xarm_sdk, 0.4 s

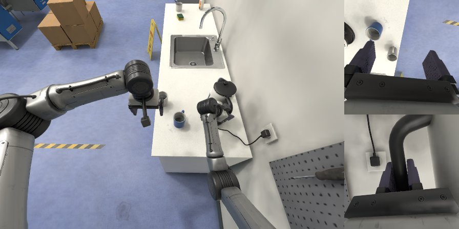R 576 -294 214, 9 -81 -58, 98 18 -9, 23. L 495 102 382, 0 0 -100, 0 100 0, 94. Camera 226 2 824, 49 1 -87, 2 -100 0
right.set_servo_cartesian([576.0, -293.9, 214.0, -170.8, 53.7, 108.0])
right.set_gripper_position(206)
left.set_servo_cartesian([495.2, 102.1, 381.8, 180.0, 0.0, -179.9])
left.set_gripper_position(850)

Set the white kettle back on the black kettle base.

right.set_servo_cartesian([577.1, -293.7, 163.6, -178.2, 53.5, 95.1])
right.set_gripper_position(0)
left.set_servo_cartesian([496.0, 101.8, 382.3, 180.0, 0.0, -179.9])
